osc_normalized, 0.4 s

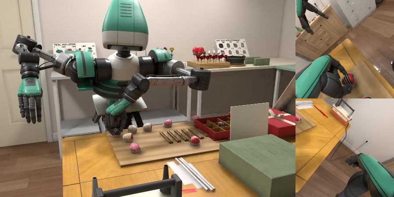R 427 -416 134, 0 0 -100, 100 0 0, 96, tips 15 -12 123, 21 106 124, 4 106 125, -13 107 122, -28 104 102. L 446 -130 40, 0 0 -100, 9 100 1, 14, tips 15 -26 124, 15 -67 125, 7 -43 73, -10 -40 65, -21 -39 59. Base. Camera 1442 -349 435, -91 33 -25, 34 94 -1

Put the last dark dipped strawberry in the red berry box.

[0.000, 0.000, 0.000, 0.000, 0.000, 0.000, -1.00, 0.000, 0.000, 0.000, 0.000, 0.000, 0.000, 0.000, 0.000, 0.000, 0.000, 0.000, 0.000, 0.000, 0.000, 0.000, 0.019, 0.141, 0.232, 0.000, 0.000, 0.084, 1.00, -0.002, -0.014, -0.001, -0.001, 0.014, -0.003, 0.000, -0.001, -0.024, 0.000, 0.001, -0.024, -0.003, 0.000, -0.014, 0.000, 0.000, 0.000]
